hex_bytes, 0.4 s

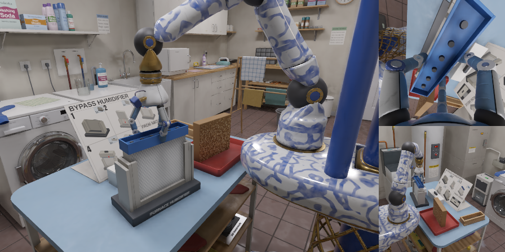R -105 251 634, 0 100 0, -68 0 73, 63, tips 0 -40 147, 33 21 146, -34 21 146. Base. Camera 1294, 0 34 94, 100 1 0

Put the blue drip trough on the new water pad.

805801872800800800A84800800800800800800800800800800800800
